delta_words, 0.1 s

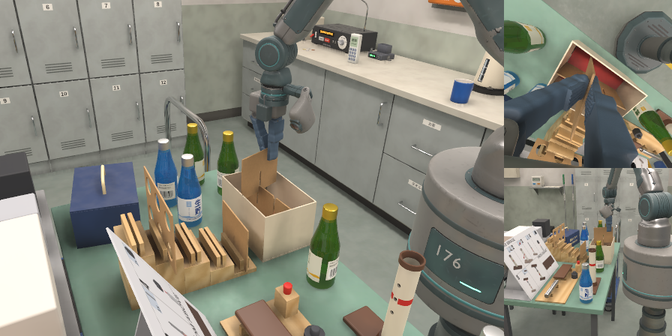R 61 437 916, 0 100 -1, 75 -1 -67, 2. Base. Camera 628, 1 46 89, 100 -3 0

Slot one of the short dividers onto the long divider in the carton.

R down 18 tipaway 0 close 2 B500500500
